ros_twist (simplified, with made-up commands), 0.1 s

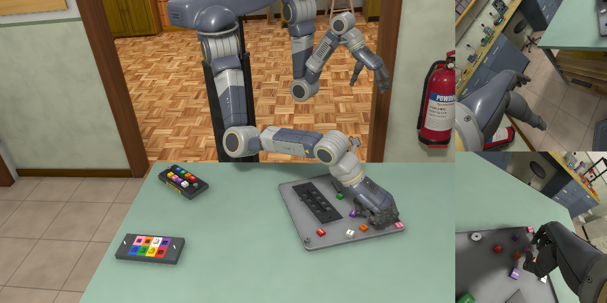R 642 -276 20, 0 0 -100, 98 17 0, 10, tips 17 29 107, 18 65 108, 6 44 74, -10 41 66, -22 40 59. L 371 200 138, 0 0 -100, -100 0 0, 96, tips 15 12 123, 21 -106 124, 4 -106 125, -13 -107 122, -28 -104 102. Base. Camera 940 -1014 775, -62 56 -55, 72 68 -12

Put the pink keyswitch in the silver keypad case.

right_twist: {linear: {x: 0.003, y: 0.001, z: -0.046}, angular: {x: -0.03, y: -0.02, z: 0.06}}
right_gripper: {position: 0.011}
right_thumb: {thumb_x: 0.000, thumb_y: 0.000, thumb_z: 0.000}
right_index: {index_x: 0.000, index_y: 0.000, index_z: 0.000}
right_middle: {middle_x: 0.000, middle_y: 0.000, middle_z: 0.000}
right_ring: {ring_x: 0.000, ring_y: 0.000, ring_z: 0.000}
right_little: {little_x: 0.000, little_y: 0.000, little_z: 0.000}
left_twist: {linear: {x: 0.000, y: 0.000, z: 0.000}, angular: {x: 0.00, y: 0.00, z: 0.00}}
left_gripper: {position: 0.096}
left_thumb: {thumb_x: 0.000, thumb_y: 0.000, thumb_z: 0.000}
left_index: {index_x: 0.000, index_y: 0.000, index_z: 0.000}
left_middle: {middle_x: 0.000, middle_y: 0.000, middle_z: 0.000}
left_ring: {ring_x: 0.000, ring_y: 0.000, ring_z: 0.000}
left_little: {little_x: 0.000, little_y: 0.000, little_z: 0.000}
cmd_vel: {linear: {x: 0.000, y: 0.000}, angular: {z: 0.00}}
